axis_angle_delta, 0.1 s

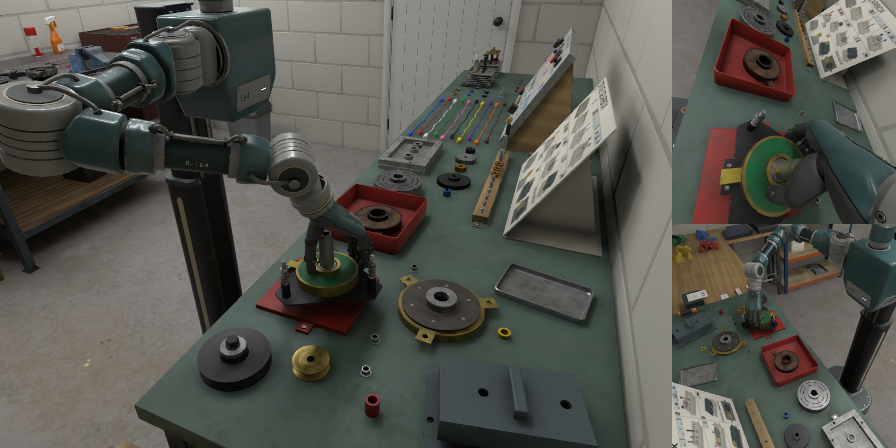R 424 -265 72, -10 -14 -99, 53 83 -17, 75, tips 15 10 124, 21 100 125, 5 100 125, -13 95 121, -28 93 108. Base. Camera 713 -848 534, -37 78 -51, 91 42 -2

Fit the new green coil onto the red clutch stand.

position: 0.0 0.0 0.0; rotation: -0.39 0.91 0.15 0.3; gripper: 7.8; thumb: 0.0 -0.2 0.0; index: 0.0 0.2 0.0; middle: 0.0 0.2 0.0; ring: 0.0 0.3 0.0; little: 0.0 0.3 -0.1
base: 0.0 0.0 0.0
